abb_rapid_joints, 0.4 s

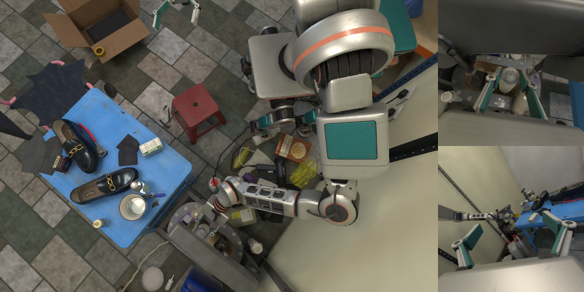R joints 24 19 -8 118 -108 75 -64, 536 -68 763, 25 97 -7, 90 -26 -34, 144. L joints 12 59 -23 97 14 -64 -66, 529 655 472, 49 52 -70, 73 -69 0, 46. Torso joints 121. Camera 445 569 1550, -2 -23 -97, -99 11 0
T_ROB_R: MoveAbsJ [23.7,18.6,-7.5,117.8,-108.1,75.0,-63.6], vmax, fine, tool0;
T_ROB_R: g_MoveTo 143.9;
T_ROB_L: MoveAbsJ [12.3,59.0,-22.7,97.0,14.1,-64.2,-66.1], vmax, fine, tool0;
T_ROB_L: g_MoveTo 45.7;
Set_torso [121.1];

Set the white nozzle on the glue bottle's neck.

T_ROB_R: g_MoveTo 144.0;
T_ROB_L: MoveAbsJ [14.0,57.0,-24.1,93.4,11.9,-61.8,-67.0], vmax, fine, tool0;
T_ROB_L: g_MoveTo 36.0;
